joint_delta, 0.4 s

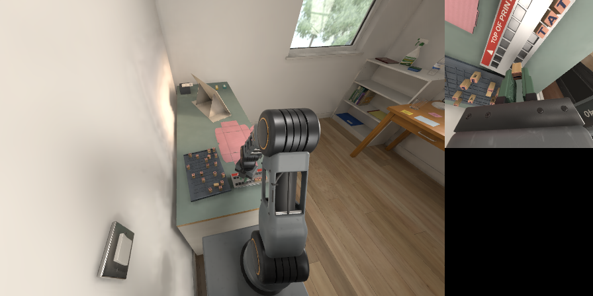R joints 8 25 126 1 28 39, 419 -49 83, 1 0 -100, -74 -68 -1, 14. Torso joints 517. Base. Head -11 46. Camera 19 150 746, 68 -14 -72, -20 -98 0

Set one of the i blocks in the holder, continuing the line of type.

R556528477499495817495 B500500500 E500500
